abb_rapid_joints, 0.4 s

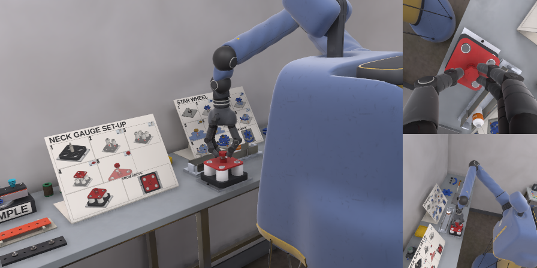R joints 121 28 -113 128 -67 17 163, 575 -70 121, 0 0 -100, 90 43 0, 27, tips 0 -25 176, 15 25 178, -15 25 178. Torso joints 617. Base. Camera -525 840 629, 77 -57 -29, -61 -79 -6
MoveAbsJ [121.4,28.2,-113.3,128.5,-67.3,16.6,162.5], vmax, fine, tool0;
g_MoveTo 27.2;
Set_thumb [0.0,-24.8,176.2];
Set_index [15.2,24.7,178.4];
Set_middle [-15.2,25.2,178.1];
Set_torso [616.8];
Set_base [0.0,0.0,0.0];

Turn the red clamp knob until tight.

MoveAbsJ [122.6,27.9,-115.0,128.3,-65.8,17.0,125.7], vmax, fine, tool0;
g_MoveTo 42.3;
Set_thumb [0.0,-32.8,176.2];
Set_index [15.2,32.6,177.9];
Set_middle [-15.2,32.6,178.1];
Set_base [0.1,0.2,0.0];
